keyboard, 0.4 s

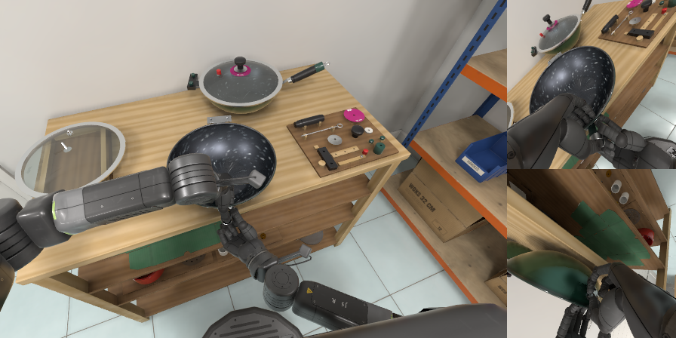R -57 561 313, -45 -43 78, -34 89 29, 0, tips 11 38 107, 24 53 108, 7 44 75, -10 41 67, -22 40 60. L -62 542 297, 10 97 -21, 0 -21 -98, 36, tips 14 -21 124, 21 -74 125, 4 -70 125, -12 -70 122, -28 -70 109. Base. Head -10 52. Camera 632, 0 79 61, 100 0 0

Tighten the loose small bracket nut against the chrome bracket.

R> thumb 4 -1 -1 index -3 1 0 little 1 0 1 L> x15
